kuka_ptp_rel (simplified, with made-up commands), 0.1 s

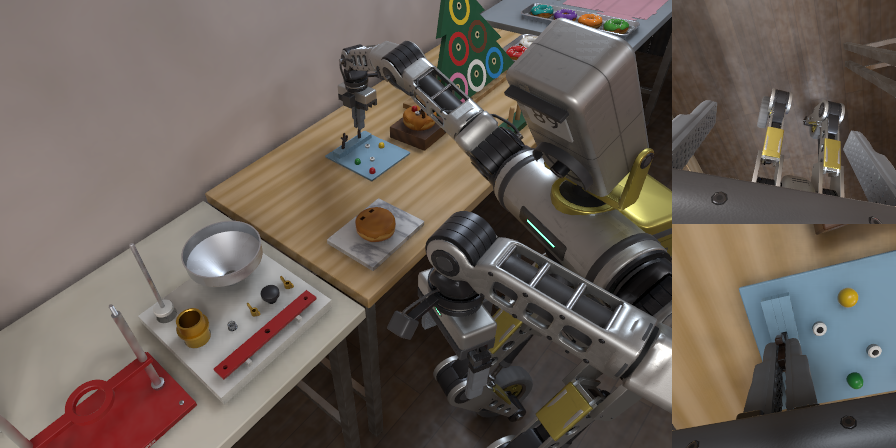R joints 145 61 109 48 20 68 67, 144 -766 72, 0 0 -100, -41 91 0, 5. L joints 135 39 -104 102 -53 98 -118, 374 153 282, 0 0 -100, 0 -100 0, 110. Torso joints 295. Base. Camera 610 500 909, -20 -71 -67, -93 35 -9

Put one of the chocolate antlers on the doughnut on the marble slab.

R: PTP_REL {A1 1.36, A2 -2.52, A3 -1.89, A4 1.78, A5 0.54, A6 0.99, A7 -0.26}
R: GRIP(6.0)
